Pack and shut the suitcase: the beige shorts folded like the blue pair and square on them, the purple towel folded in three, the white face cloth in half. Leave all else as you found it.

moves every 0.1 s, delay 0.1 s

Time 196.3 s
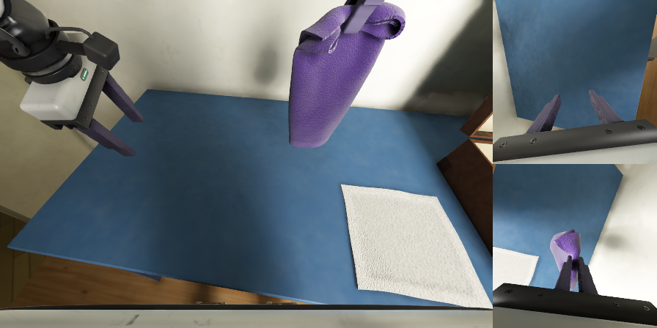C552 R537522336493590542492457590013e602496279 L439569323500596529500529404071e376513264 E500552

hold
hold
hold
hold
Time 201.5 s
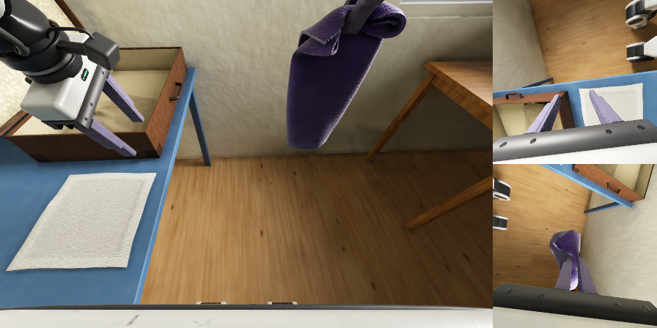C551 R537522336493590543493457590013e602496280 L440569323500596530500530404071e376514266 E500552

B526500500
B533500500
B540500500
B547500500
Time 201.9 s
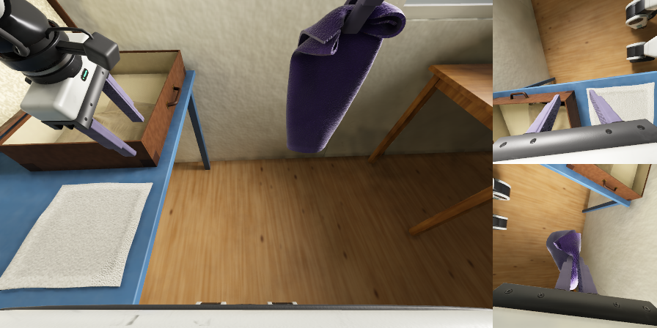C551 R537522336493590543493457590013e602496281 L440569323500596530500530404071e376514267 E500552

B552500500
B557500500
B561500500
B564500500
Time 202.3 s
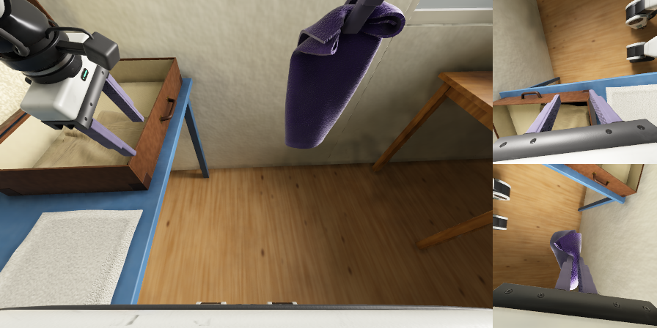C551 R537522336493590543493457590013e602496283 L440569323500596530500530404071e376514268 E500552

B567500500
B568500500
B569500500
B569500500
